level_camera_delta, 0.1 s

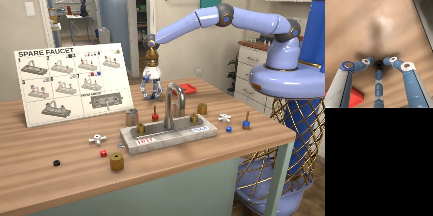R -50 433 1106, -1 100 0, -72 -1 69, 27, tips 0 -22 146, 18 11 147, -19 11 147. Base. Camera 1290, 0 41 91, 100 1 0

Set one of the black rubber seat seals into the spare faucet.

R500501500500500500501t500500500i500500500m500500500 B500500500
